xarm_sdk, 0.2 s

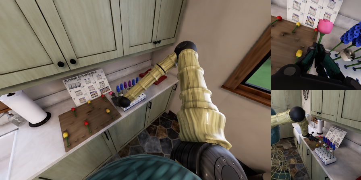R 718 -187 164, 80 11 -59, 14 -99 0, 5. Base. Camera 123 -46 769, 65 -41 -64, -53 -85 0
arm.set_servo_cartesian([717.7, -187.0, 163.6, -179.8, -53.7, 7.9])
arm.set_gripper_position(36)
base.move(0.0, 0.0, 0.0)

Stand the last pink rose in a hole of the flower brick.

arm.set_servo_cartesian([689.9, -224.5, 169.5, -180.3, -63.3, 7.8])
arm.set_gripper_position(0)
